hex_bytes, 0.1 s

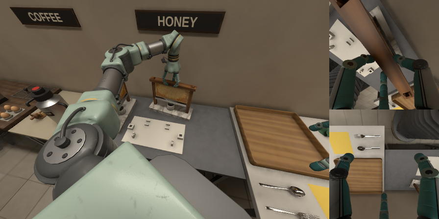R 434 279 103, 0 100 0, -75 0 66, 142, tips 0 -82 147, 71 41 147, -71 41 147. L 45 405 608, 0 100 1, 37 -1 93, 47, tips 0 32 147, 26 -17 147, -27 -17 147. Base. Head 41 47. Camera 676, 0 73 68, 100 0 0

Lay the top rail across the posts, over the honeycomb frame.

800800800800800800000800800800800800800800800800800800800800800800C69800800800800800800800800800800800800800800
